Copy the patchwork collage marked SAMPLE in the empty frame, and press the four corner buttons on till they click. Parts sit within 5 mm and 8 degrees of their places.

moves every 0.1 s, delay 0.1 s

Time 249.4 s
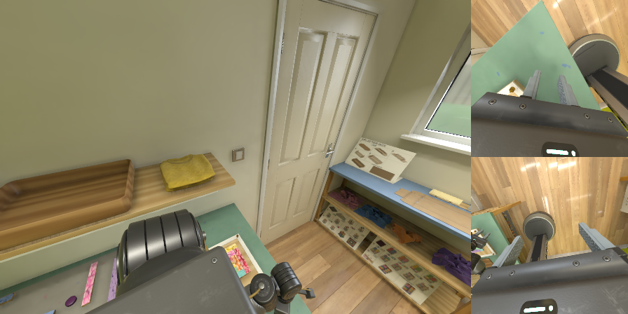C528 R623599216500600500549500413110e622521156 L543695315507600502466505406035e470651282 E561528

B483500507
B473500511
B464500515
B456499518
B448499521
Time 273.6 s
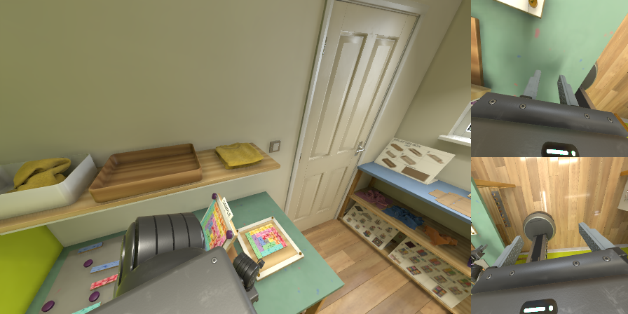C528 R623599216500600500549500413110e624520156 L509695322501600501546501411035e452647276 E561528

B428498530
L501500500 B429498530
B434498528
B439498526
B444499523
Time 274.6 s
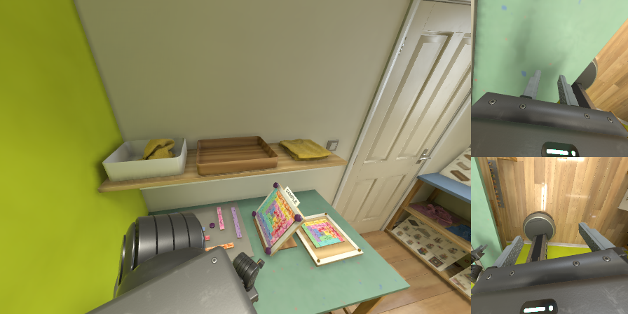C528 R623598216500600500549500413110e624521156 L510695323502600502546501411035e450647275 E561528

hold
hold
hold
hold
hold
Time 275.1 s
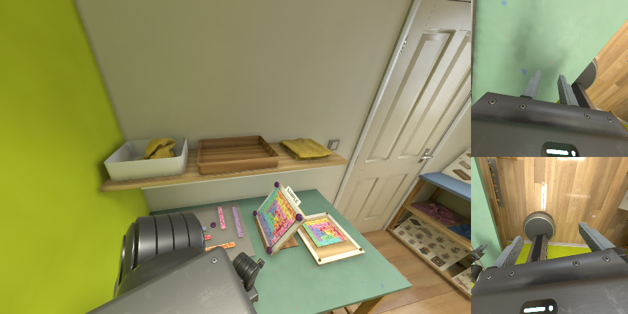C528 R622599216500600500549500413110e621521155 L509695322501600501546501411035e447647274 E561528

hold
hold
hold
L499500507501500499500
L496500516502501499500
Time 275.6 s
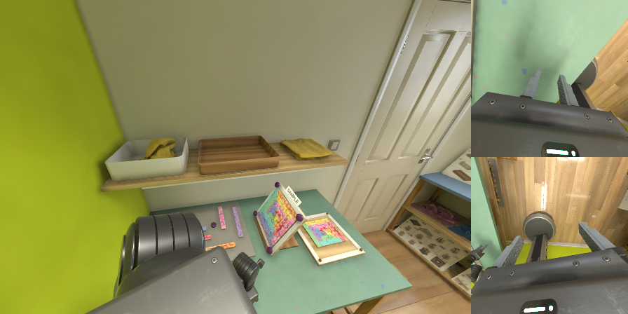C528 R623599216500600500549500413110e621521155 L509695323501600502546501411035e448647274 E561528

L492500531503502499500
L490500544503503499500
L488500554503504500500
L485500558503505501500
L479499559501506502500
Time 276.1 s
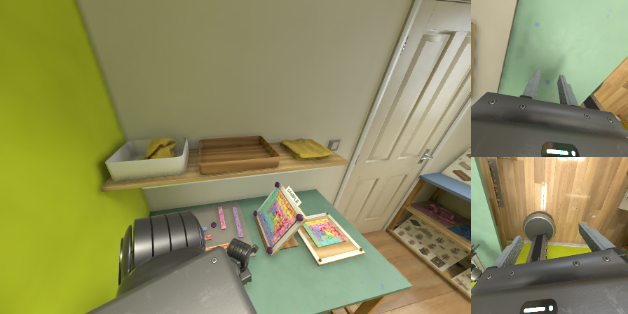C528 R623598216500600500549500413110e622521156 L505695342503600506541504409035e456649276 E561528

L474499555497506503500
L468499552495506503500
L464499549496506502500
L459500546498506501500
L456500542499506501500
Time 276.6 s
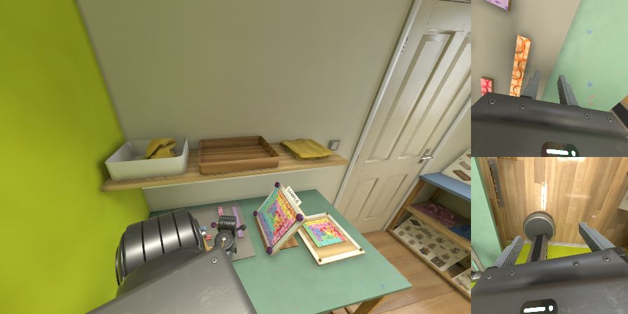C528 R623598216500600500549500413110e622521155 L490695368501600500531500405035e469651292 E561528

L453499540500506501500
L452498539501506501500
L450499538501506500500
L450500536501506500500
L448499534501506501500
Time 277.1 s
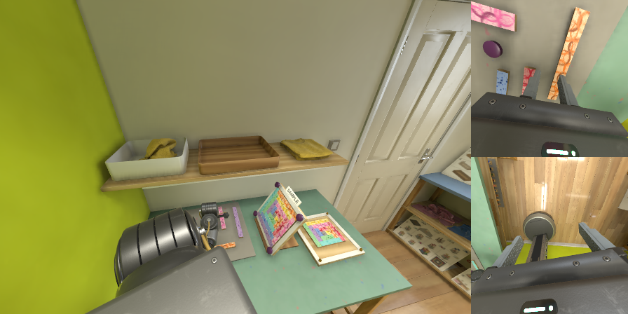C528 R623598216500600500549500413110e622521155 L467695387501600500521500402035e470649309 E561528

L448499532500506501500
L447499531500506501500
L450500528500505500500
L457502523501504500500
L465504518
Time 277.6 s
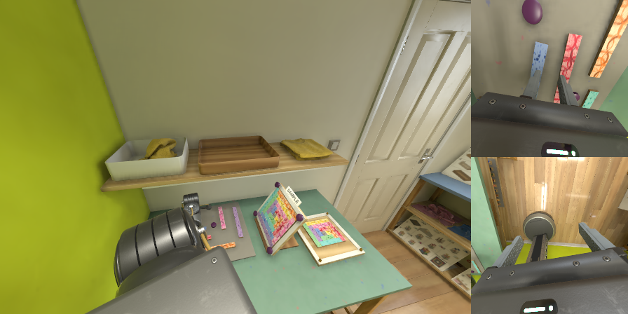C528 R623598216500600500549500413110e622521155 L442695402501600499512499401035e463642326 E561528

L477506511501501501500
L487507506
L495505503
L498502501
hold
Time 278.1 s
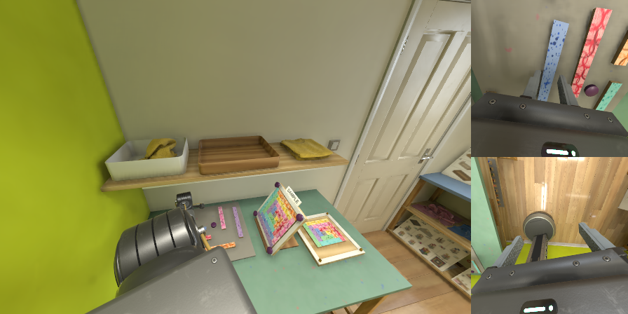C528 R623598216500600500549500413110e622521155 L433698407500600500510500401035e458638333 E561528

hold
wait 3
L501504500
L501508500
L501512500
L501513500
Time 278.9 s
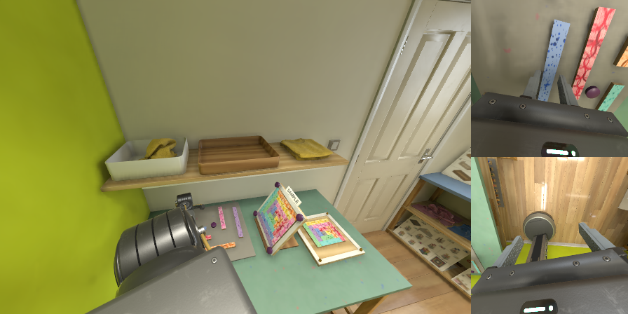C528 R623598216500600500549500413110e622521155 L434700407500600500510500401035e458638333 E561528

L501512500
L500509500
L500505500
L500502499500499500500
hold
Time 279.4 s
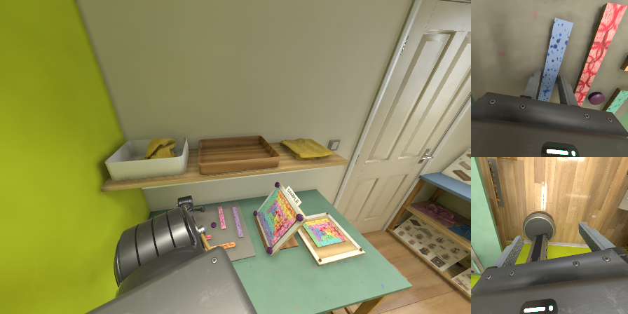C528 R623598216500600500549500413110e622521155 L434705407500600500510500401035e458637334 E561528

L500500500500500500486
hold
hold
L500499499500500500493
hold
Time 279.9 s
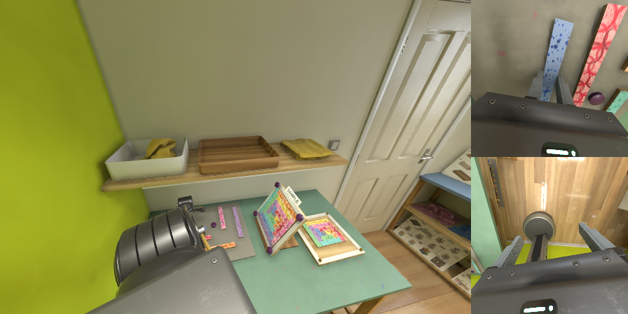C528 R623598216500600500549500413110e622521155 L434705407500600500511500401025e458637334 E561528

hold
L499500500
hold
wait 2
L501493500
L503485498
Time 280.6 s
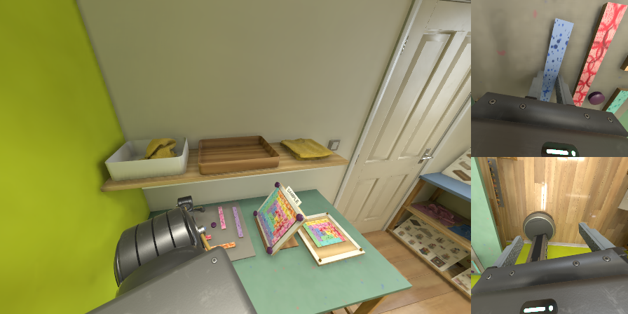C528 R623598216500600500549500413110e622521155 L434705407500600500511500401025e458637334 E561528

L512477491
L522476482500501500500
L535482472499503500500
L544491465499504500500
L550498462499505500500
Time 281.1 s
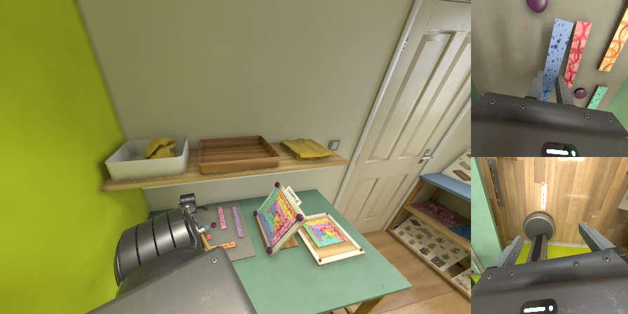C528 R623598216500600500549500413110e622521155 L441696401499600501509501400025e462642325 E561528

L550500461499504499500
L550501461499504499500
L550501462500504499500e510510460
L550501462500505500500e506507461
L549501461500505500500e505505463
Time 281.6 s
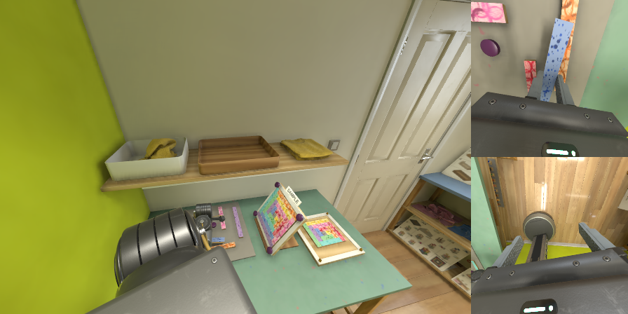C528 R623598216500600500549500413110e622521155 L466695382500600500502500400025e470649305 E561528

L549500462499505499500e505504466
L549500462499505499500e502503470
L549500462499504500500
L549501462500504500500
L550501462500504499500
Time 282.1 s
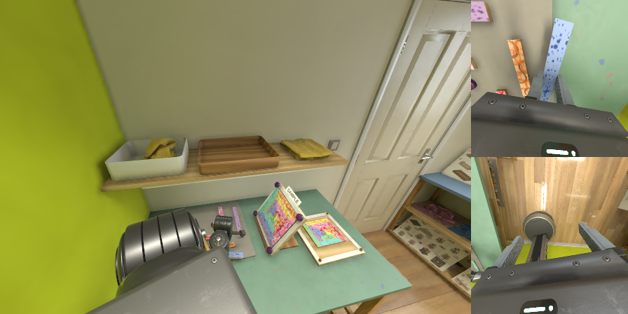C528 R623598216500600500549500413110e622521156 L490695363499600500494500400025e470651289 E561528

L549501462500505499500
L548500463500505499500
L546501465500504499500
L541500470501503497500
L534500476503502496500
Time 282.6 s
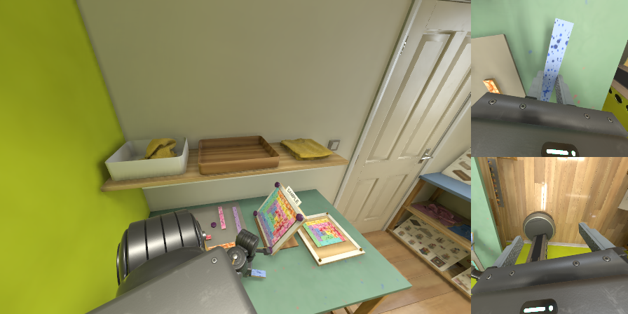C528 R623598216500600500549500413110e622521156 L514695344500600501486501401025e468651282 E561528

L524500483
L515500489501500498500
L507500495
L503501498
hold
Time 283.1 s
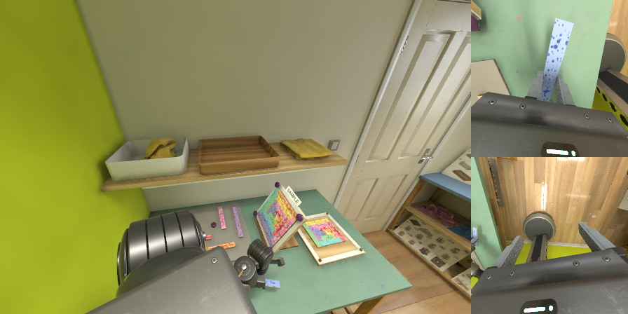C528 R623598216500600500549500413110e622521156 L525695336504600504485504401025e467651281 E561528

hold
hold
B503500496
B513500483
L501500500 B527499464
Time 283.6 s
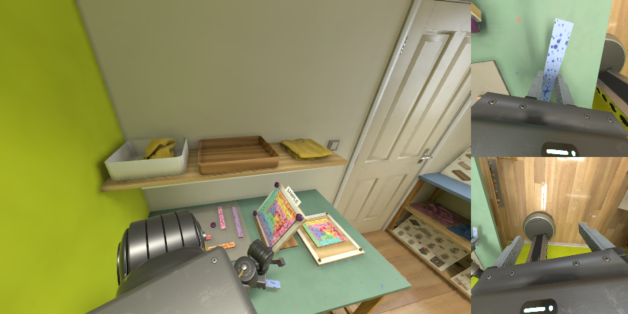C528 R623598216500600500549500413110e622521156 L525695336504600504485504401025e467651281 E561528

R504502500 B540498446
L506501501 B549497435
R506503499 B552497432
B550497435
B544497442
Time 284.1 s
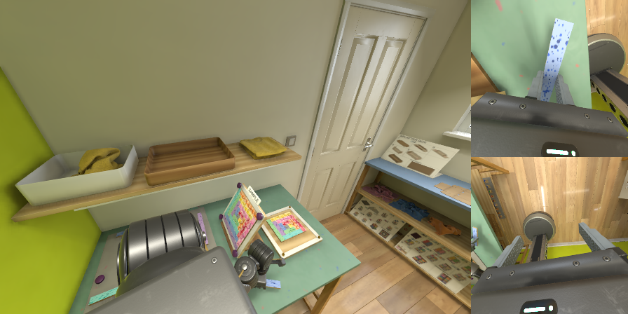C528 R622599215500600500549500413110e620520156 L525695336504600504485504401025e462651279 E561528

B533498457
B520499475
R497498500
R497498502 L496499500
L496499500
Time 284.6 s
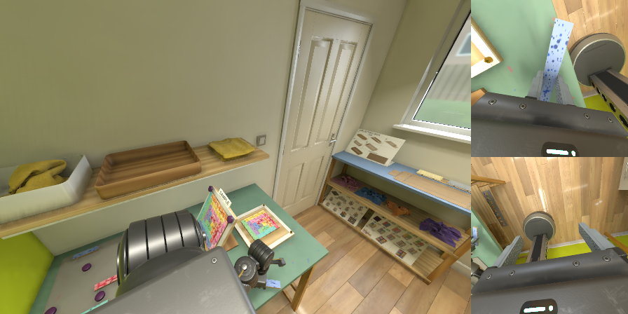C528 R622599215500600500549500413110e621521155 L525695336503600504485504401025e466651281 E561528

hold
hold
hold
hold
hold
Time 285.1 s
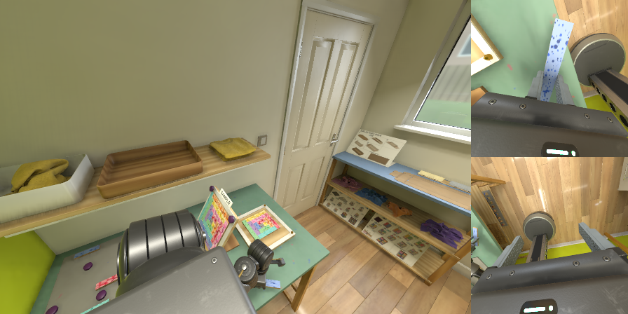C528 R623599216500600500549500413110e621520156 L525695336504600504485504401025e466651281 E561528

hold
L504500506500499500500
L511500513500497500500
L521500524500492499500
L527499533501488498500
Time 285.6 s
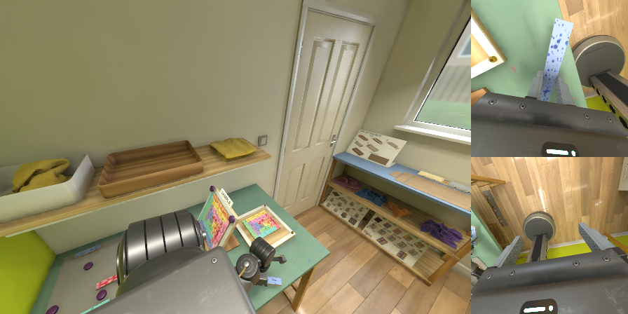C528 R623598216500600500549500413110e622521156 L528695339504600504488504401025e469651284 E561528

L530499541500484499500
L529500545499482501500
L528500548497481502500
L525499550497482502500
L522499550497482502500
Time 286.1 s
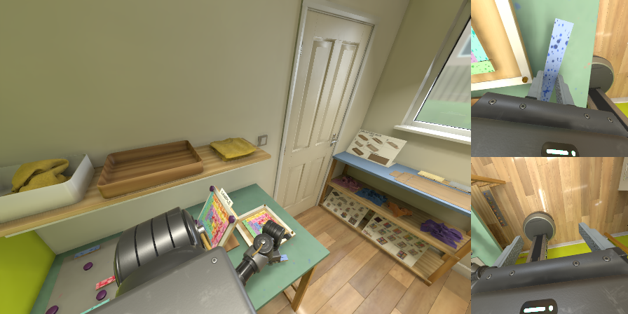C528 R623598216500600500549500413110e622521155 L542696360502600502517502401025e485649301 E561528

L519499551498482502500
L515499552499482501500
L512499550500483500500
L509500543501487499500
L506502536501492500500
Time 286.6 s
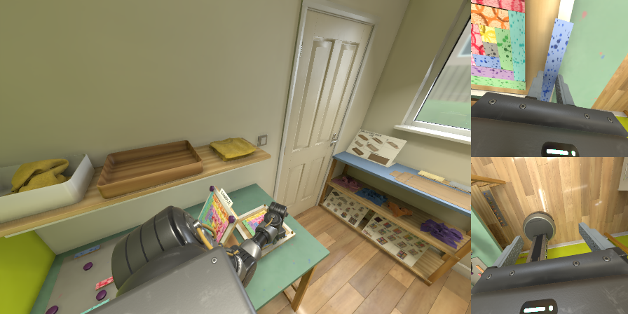C528 R623598216500600500549500413110e622521155 L550696386499600499545500411025e502639323 E561528

L503505525501496500500
L502506515
L501504506
L501501502
L500500500
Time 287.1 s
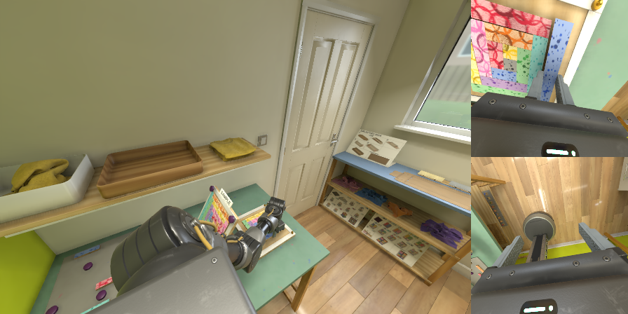C528 R623598216500600500549500413110e622521155 L552698395499600500550500413025e508632332 E561528

hold
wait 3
L499501500
L498503500500501500500
L498507500
L498509500
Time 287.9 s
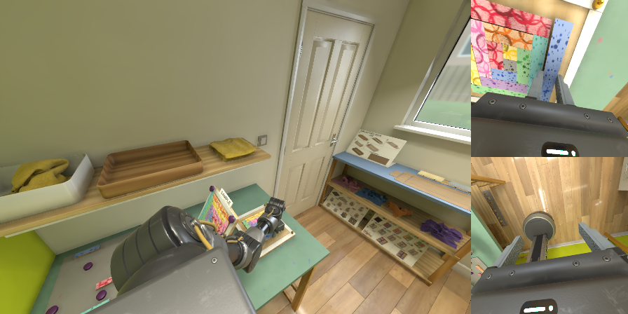C528 R623598216500600500549500413110e622521156 L551699395500600500549500413025e508632332 E561528

L500508501
L500506501
L500503501
L499502501
L499500501
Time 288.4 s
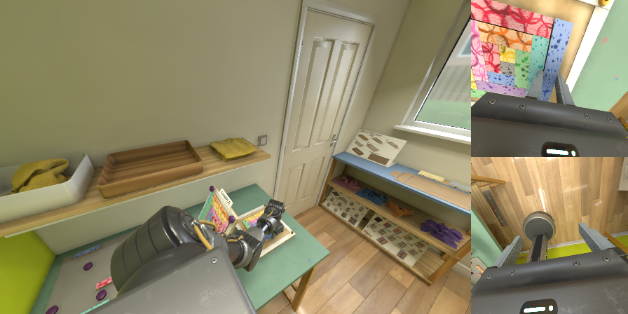C528 R623598216500600500549500413110e622521155 L551702395500600500549500413025e508631333 E561528

hold
hold
L499500500500500500510
L500500500500500500506
hold
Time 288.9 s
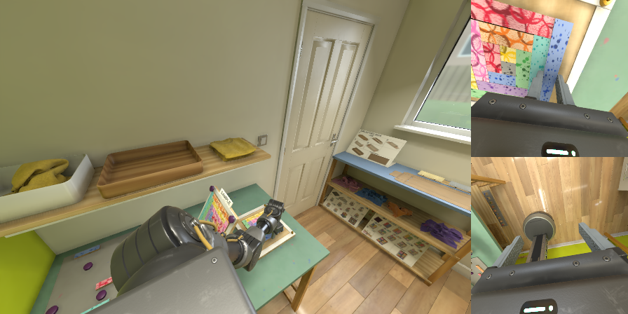C528 R623598216500600500549500413110e622521155 L551702396500600500549500413033e508631333 E561528

hold
hold
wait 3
L499492498
L498485495
L495483484500499500500
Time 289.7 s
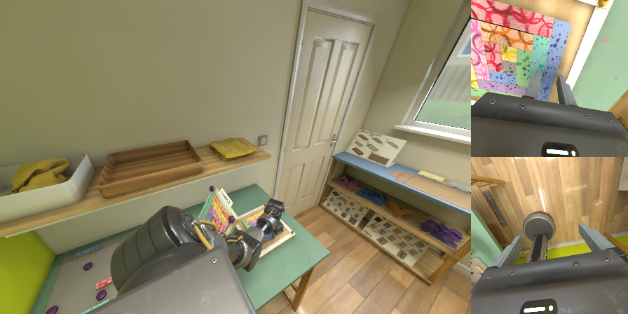C528 R623598216500600500549500413110e622521155 L551701395500600500549500413031e508632333 E561528

L492485472500498500504
L487491458500497500500
L485496450500496500500
L482501446501496499500
L480501447502496498500
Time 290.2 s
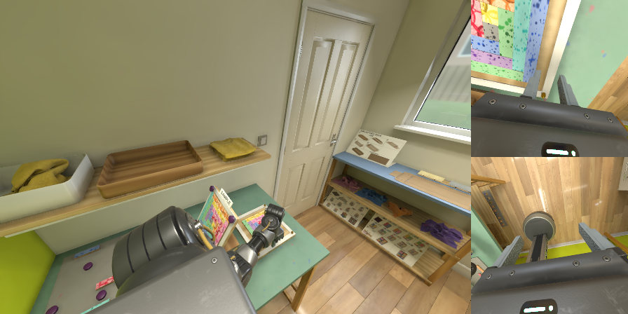C528 R623598216500600500549500413110e622521156 L546695378500600501553501415035e498642319 E561528

L473501452503496498500
L468501458503496498500
L467501469503497498500
L469501478
L476500486500498500500
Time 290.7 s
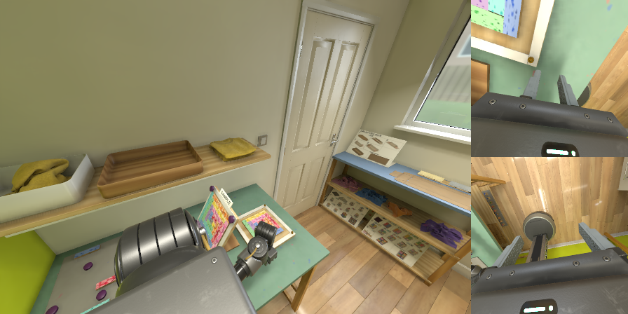C528 R623598216500600500549500413110e622521156 L533695358504600506558503418035e478650300 E561528

L483501490
L492501495
hold
hold
B499500500
B492500500
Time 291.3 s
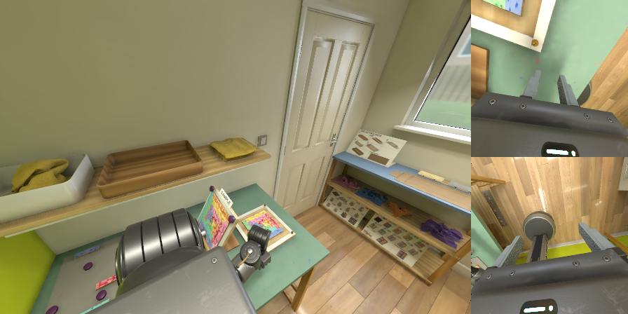C528 R623598216500600500549500413110e622521156 L526695354504600506559503419035e472651295 E561528

B478500500
L498499499 B462500497
B450501491
B442501491
B439502492
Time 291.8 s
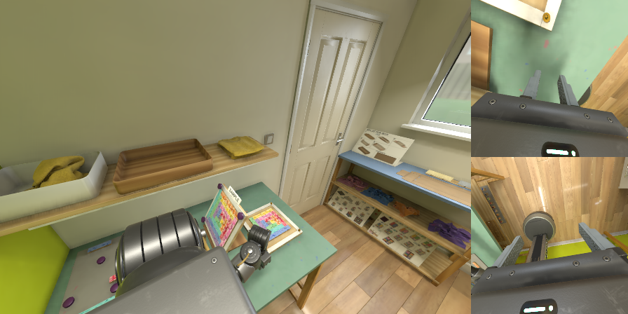C528 R622599215499600500549500413110e621520154 L525695353503600506559503420035e470651294 E561528

B441502494
B451502495
B463502498
B480502499
hold
